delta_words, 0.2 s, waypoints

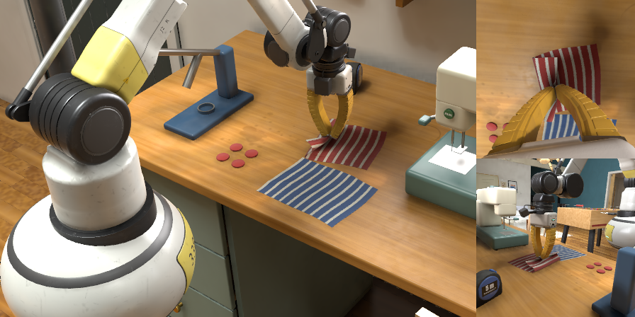R 108 969 1458, 0 100 0, 90 0 -44, 0. Camera 995, -6 57 82, 99 10 0

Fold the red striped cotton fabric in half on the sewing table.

R right 56 down 7 near 26 tipaway 0 open 1
